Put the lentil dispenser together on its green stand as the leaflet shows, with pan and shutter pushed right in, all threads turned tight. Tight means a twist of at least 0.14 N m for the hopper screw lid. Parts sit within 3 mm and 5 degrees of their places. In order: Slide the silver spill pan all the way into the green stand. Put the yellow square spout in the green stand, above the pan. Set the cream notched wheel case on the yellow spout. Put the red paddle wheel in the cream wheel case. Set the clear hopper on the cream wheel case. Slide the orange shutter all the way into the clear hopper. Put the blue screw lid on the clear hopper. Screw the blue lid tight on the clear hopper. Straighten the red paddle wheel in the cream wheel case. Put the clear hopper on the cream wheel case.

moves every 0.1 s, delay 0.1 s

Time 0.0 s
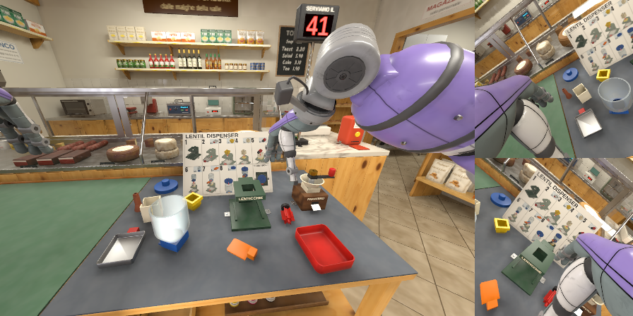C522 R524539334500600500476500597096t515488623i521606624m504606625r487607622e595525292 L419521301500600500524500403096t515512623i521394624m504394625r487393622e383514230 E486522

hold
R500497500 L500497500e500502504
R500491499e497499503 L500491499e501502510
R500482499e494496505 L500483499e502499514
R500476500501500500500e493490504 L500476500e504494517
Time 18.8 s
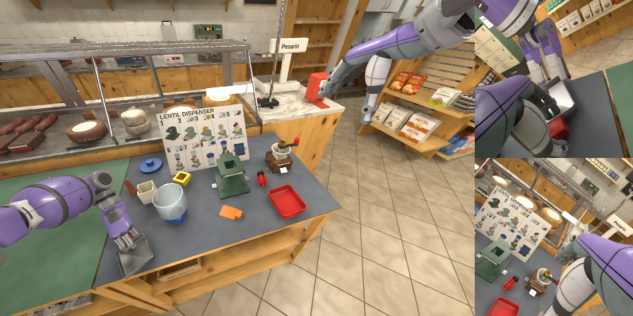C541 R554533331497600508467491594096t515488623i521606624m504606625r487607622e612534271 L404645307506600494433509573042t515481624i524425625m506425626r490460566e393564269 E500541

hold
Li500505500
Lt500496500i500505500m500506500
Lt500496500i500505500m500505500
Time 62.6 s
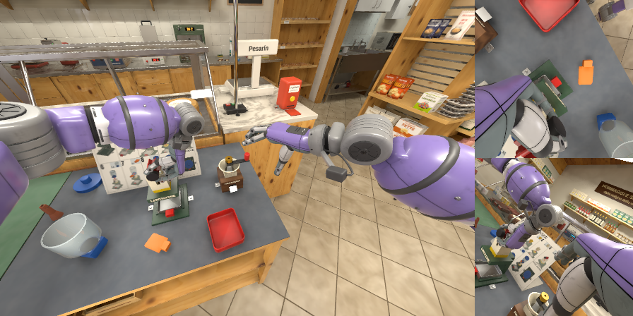C541 R515570332462588528429453553096t515488623i521606624m504606625r487607622e610560265 L433594336411538476464408488018t516476624i516433625m506455563r490457556e417533297 E500541

L500513500
L500513500
L500515500
L500517500
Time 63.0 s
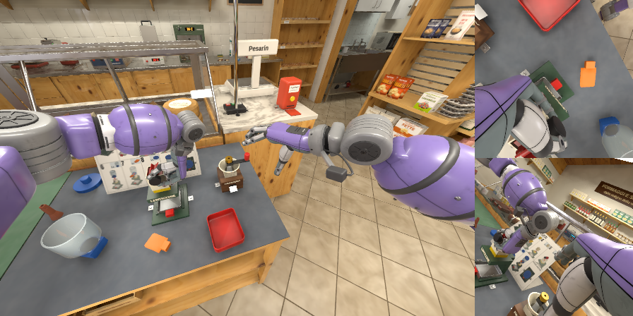C541 R515570332462588528429453553096t515488623i521606624m504606625r487607622e610560265 L433600336411538476464408488018t516476624i516433625m506455563r490457556e418536298 E500541

L500519500
L500515500
L501511499
L501506499
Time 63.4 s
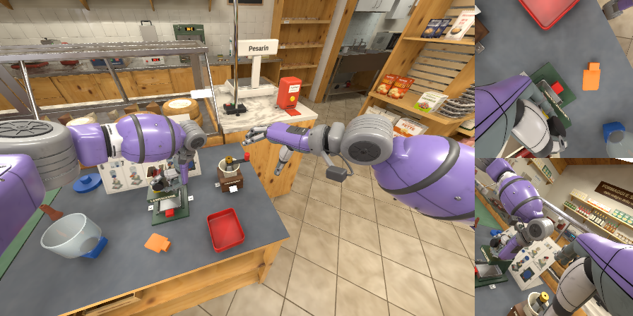C541 R515570332462588528429453553096t515488623i521606624m504606625r487607622e610560265 L433607336411538476464408488018t516476624i516433625m506455563r490457556e419540298 E500541

hold
hold
Lt501474492i503525492
Lt500491498i501509498
Lt500501500i501500500
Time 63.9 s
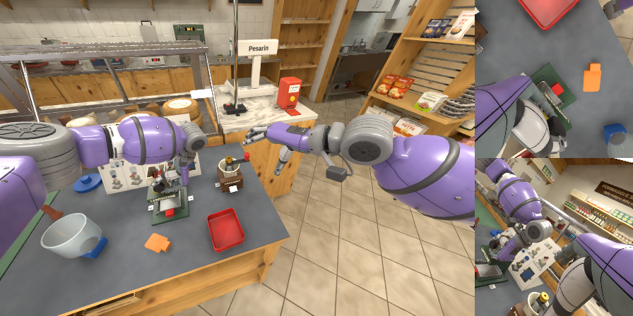C541 R515570332462588528429453553096t515488623i521606624m504606625r487607622e610560265 L433608335411538476464408488018t515476624i515432625m506455563r490457556e419541298 E500541

Lt501502500i501499500
Lt501502500i501499500
Lt500502500i500498500
Lt500505500i500495500m500500502r500501502
Li500493500m500501506r500501505
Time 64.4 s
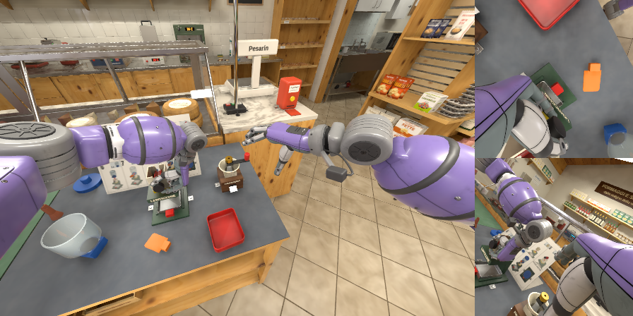C541 R515570332462588528429453553096t515488623i521606624m504606625r487607622e610560265 L433608335411538476464408488022t516479624i516430626m506455563r490457556e419541298 E500541

Lt500503500i500495500r500501505
Lm500500506r500501505
L502499501m500500506r500501505e502496501
L511495503t500499500r500501505e510495505
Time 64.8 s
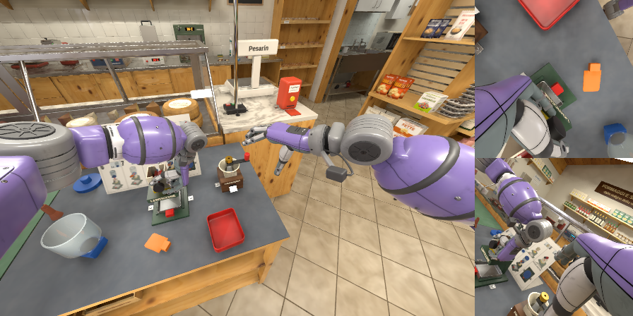C541 R515570332462588528429453553096t515488623i521606624m504606625r487607622e610560265 L433608335411538476464408488029t515483624i516423626m506456569r490458561e419541298 E500541

L522489504
L527479496
L523470486i499500500m500500501
L513466477e493474498
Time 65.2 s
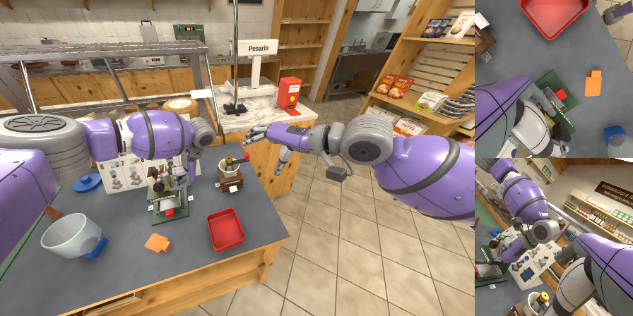C541 R515570332462588528429453553096t515488623i521606624m504606625r487607622e609560265 L441603335411538476464408488028t515483624i516423626m506456574r490460566e424539300 E500541

L504469472500500500500e488466495
L500477477e490470495
L500485484e493482496
L500492492
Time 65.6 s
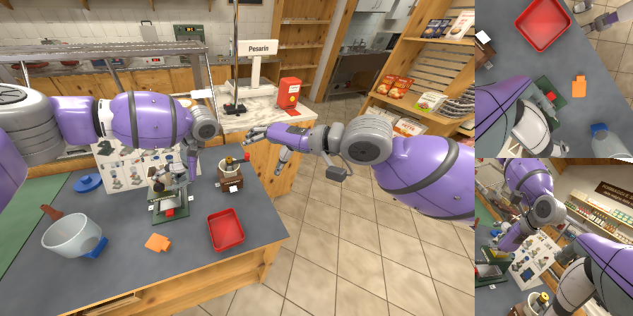C541 R515570332462588528429453553096t515488623i521606624m504606625r487607622e610560265 L444590326411538477464408487028t515483624i515423626m506456574r490459566e420527299 E500541

hold
hold
hold
hold
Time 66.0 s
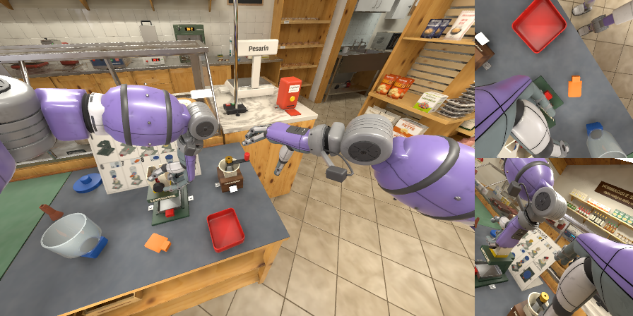C541 R515570332462588528429453553096t515488623i521606624m504606625r487607622e610560265 L444588323411538476464408488028t515483624i515423626m506456574r490459566e419525298 E500541

B497504500
B493511500
B488519500
B483525500
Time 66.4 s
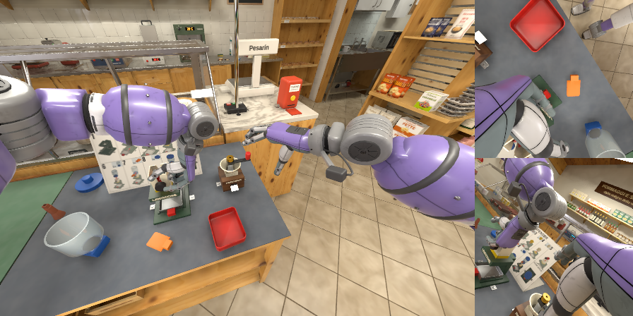C541 R515570332462588528429453553096t515488623i521606624m504606625r487607622e610560265 L444588323411538476464407488028t515483624i515423626m506456574r490459566e419525298 E500541

B480530500
B478532500
B478532500
B480530500
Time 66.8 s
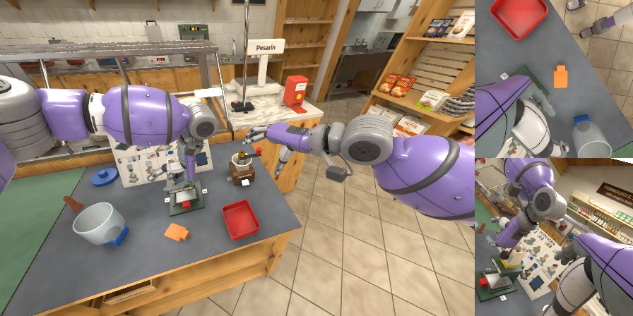C541 R515570332462588528429453553096t515488623i521606624m504606625r487607622e611560267 L444588323411538476464408488028t515483624i515423626m506456574r490459566e421525299 E500541

B483526500
B487520500
B491514500
hold
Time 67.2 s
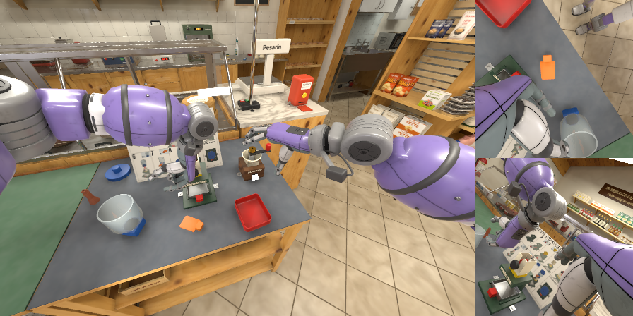C541 R515570332462588528429453553096t515488623i521606624m504606625r487607622e611560266 L444588324411538476464408488028t515483624i515423626m506456574r490459566e420525299 E500541

hold
hold
hold
hold
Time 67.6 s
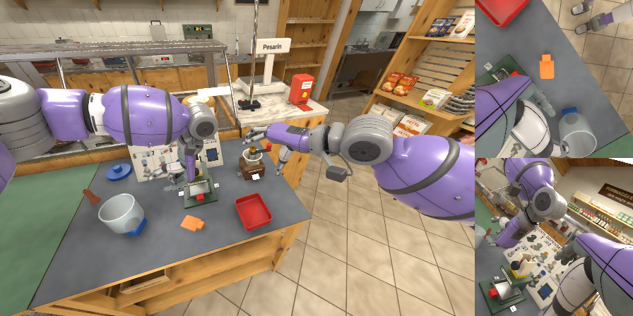C541 R515570332462588528429453553096t515488623i521606624m504606625r487607622e609560265 L444588323411538476464408488028t515483624i515423626m506456574r490459566e418525297 E500541

hold
hold
R501500500
hold
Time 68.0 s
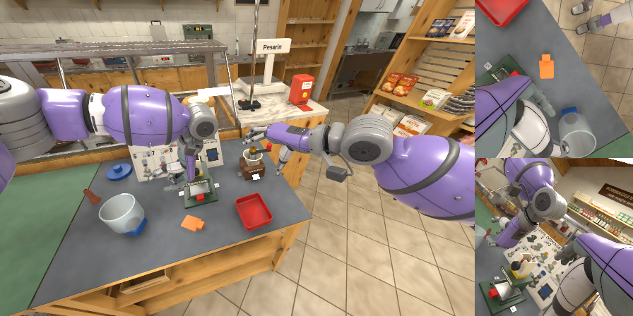C541 R515570332462588528429453553096t515488623i521606624m504606625r487607622e610560265 L444588323411538476464408488028t515483624i515423626m506456574r490459566e419525298 E500541

hold
hold
Lt499505501i500493500m500499504r500500501
Lt499522500i501476496m499492519r499499513
Lt498538494i502463491m497459539r497479540
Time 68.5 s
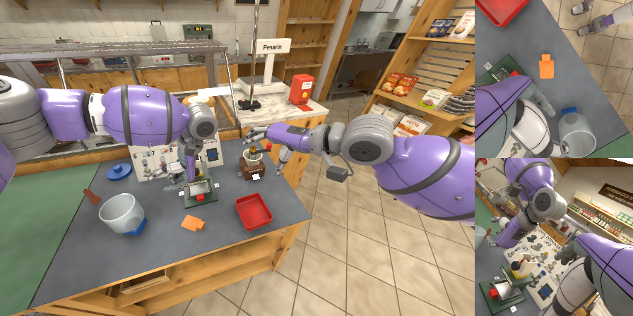C541 R515570332462588528429453553096t515488623i521606624m504606625r487607622e610560265 L444588323411538476464408488029t515483625i515422626m506456575r490460566e419525298 E500541

Lt500544484i506458484m497427533r496436546
Lt499533483m498424514r497416526
Lt500519486i504482489m502454498r500434503
Lt501507493m501478493
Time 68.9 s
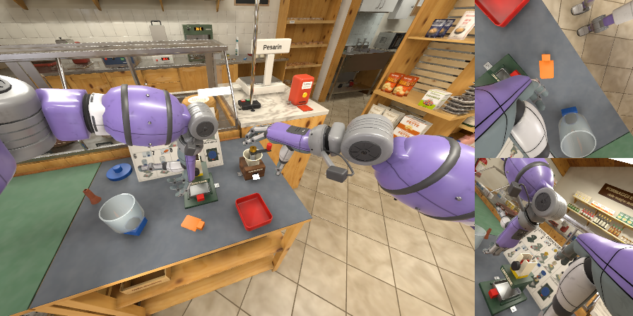C541 R515570332462588528429453553096t515488623i521606624m504606625r487607622e610560265 L444588323411538476464408488096t514529614i519378612m503392616r486406616e419525298 E500541

Lt501503497m501492496r501486493
L499500500t501497503i500503502m500499501r500498500
L495501499501504496500t500491508i500509508m500508507r500506506
L488502497502508491500t500488509i500512510m500511509r500512509
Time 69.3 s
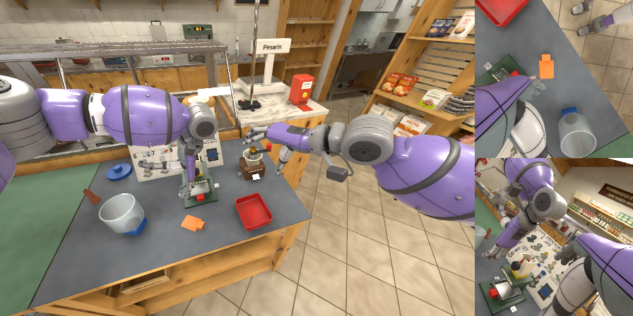C541 R515570332462588528429453553096t515488623i521606624m504606625r487607622e610560265 L444588323411538476464408488096t515536607i521371608m504371609r487372607e419525298 E500541

L481503495503511485500t500488508i500512509m500512509r500511508
L475505495503514481500i500507505m500505504r500505503
L473505495502516479500i500505503m500504503r500503502
L473505495500516480500t500500501m500501500r500501501
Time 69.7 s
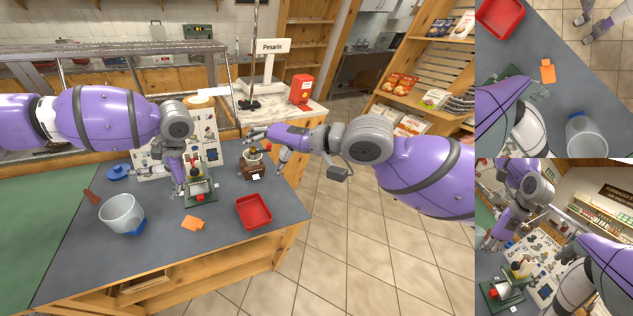C541 R515570332462588528429453553096t515488623i521606624m504606625r487607622e610560265 L437590322418556492444417492096t515522617i521384618m504384619r487384616e403525289 E500541

L473506495499516480500t500499500i500508503m500505501
L472506495497516479500t500504497i501500500m500501500
L472506495496517479500t500499500m500500501
L472507497496516480500t500493503i500502501m500500501
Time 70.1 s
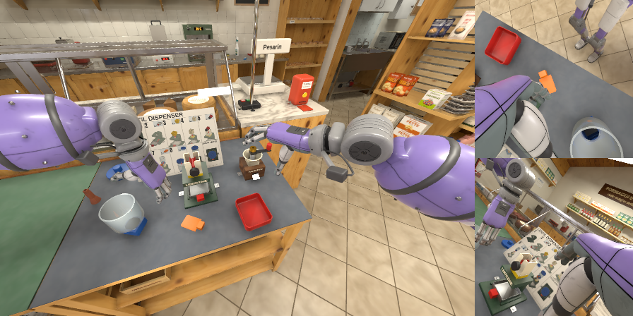C541 R515570332462588528429453553096t515488623i521606624m504606625r487607622e610560265 L426593321439579509421439509096t515521618i521390621m504387620r487385617e386529271 E500541

L472507497494516481500t500500501i500499499m500500501
L472506498493517481500t500498501i500502501m500501501
L472507498492517482500t500503499i500497499m500499500
L473508498491516483500e502504504
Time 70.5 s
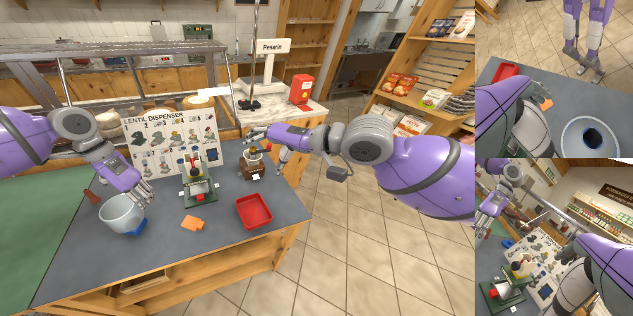C541 R515570332462588528429453553096t515488623i521606624m504606625r487607622e610560265 L415597320469594513412466534096t515520619i521388620m504386621r487385617e380532260 E500541

L476508498491515484500t500501499e505504510
L480508500492513486500e508506515
L485511500494509491500
L489512500495506494500
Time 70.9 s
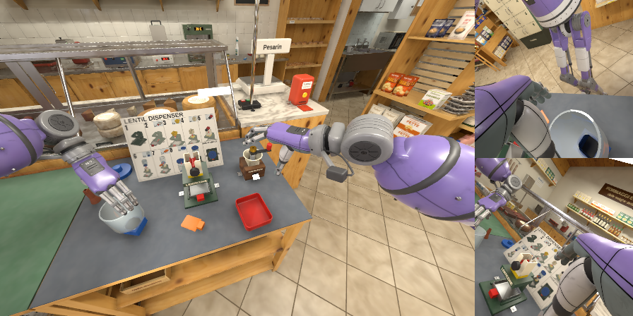C541 R515570332462588528429453553096t515488623i521606624m504606625r487607622e610560265 L406600319495600504417493555096t515520618i521386620m504386621r487385617e382535264 E500541

L494508499497504497500
hold
hold
hold
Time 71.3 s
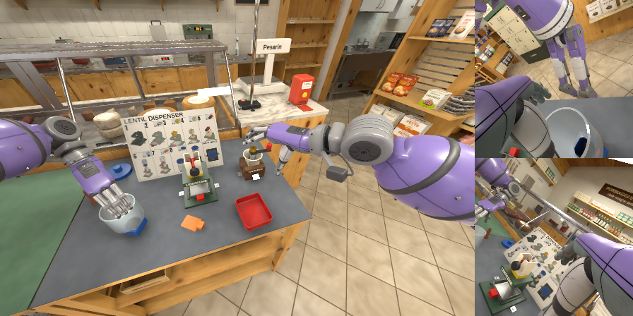C541 R515570332462588528429453553096t515488623i521606624m504606625r487607622e610560265 L403604318501600500421501561096t515520618i521386620m504386621r487385617e384537267 E500541

L500510500500500501500
L501519500500500502500
L501523501
L501522501
